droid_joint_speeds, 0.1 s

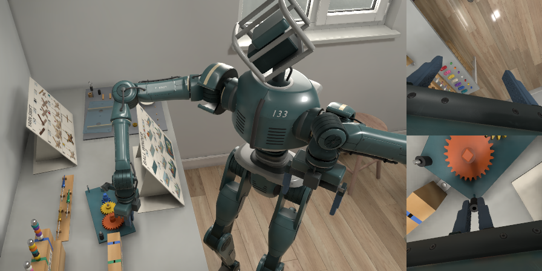R joints 88 51 -122 93 -94 56 112, 455 -307 842, 1 -1 -100, -93 -36 -1, 13. L joints 138 58 -106 110 -57 105 -124, 359 259 1248, 0 0 -100, -4 100 0, 110. Torso joints 458. Base. Camera 1011 389 1932, -64 -44 -63, -58 82 2

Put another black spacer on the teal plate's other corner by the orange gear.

[-0.01, -0.01, -0.02, 0.01, -0.09, -0.03, 0.08, 1.00, 0.00, -0.01, 0.00, 0.00, 0.00, 0.00, 0.00, 0.00, 0.000, 0.000, 0.000, 0.00]
